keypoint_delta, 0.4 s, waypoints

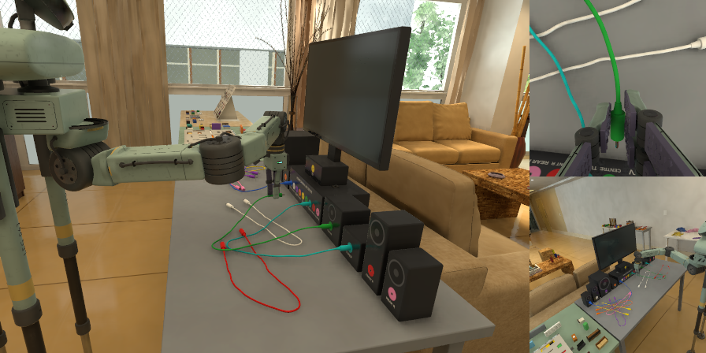R 49 406 1049, 4 100 1, -36 0 93, 12. Base. Camera 487, 1 32 95, 100 -4 0

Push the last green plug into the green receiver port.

R554522520497500511511500489 B500500500
